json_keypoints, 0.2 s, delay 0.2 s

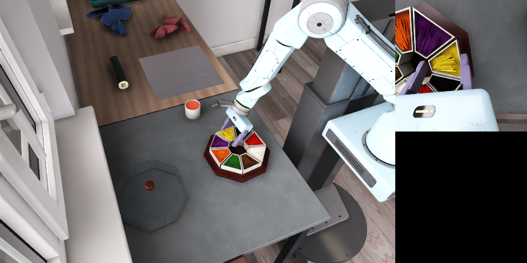R -241 -427 41, 3 -50 -87, -100 -8 1, 67. Base. Camera 384 -785 865, -60 24 -76, 37 93 1
{"arm": {"points": [-244.2, -367.0, 144.7, -197.1, -423.4, 40.4, -283.9, -430.5, 41.4]}, "base": [0.0, 0.0, 0.000]}

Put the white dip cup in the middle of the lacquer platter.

{"arm": {"points": [-246.9, -367.2, 160.5, -200.3, -424.2, 56.3, -287.0, -430.9, 57.5]}, "base": [-0.1, 0.0, 0.000]}
